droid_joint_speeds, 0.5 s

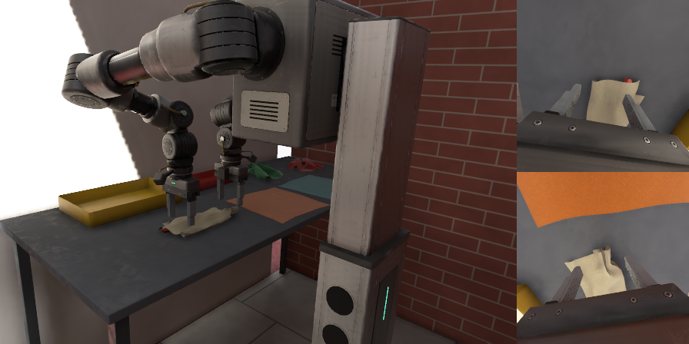R joints 81 14 -116 108 -66 -17 93, 405 -109 57, 0 1 -100, -100 0 0, 77. L joints 79 14 -113 111 -69 -19 96, 386 110 57, -1 0 -100, 100 0 -1, 76. Torso joints 804. Base. Camera -392 718 448, 62 -75 -25, -76 -64 4

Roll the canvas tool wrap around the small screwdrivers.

[0.14, 0.14, 0.10, 0.15, 0.07, 0.10, -0.02, 0.12, 0.14, 0.13, 0.12, 0.07, 0.08, 0.15, -0.09, 0.11, 0.001, 0.000, 0.000, 0.000]
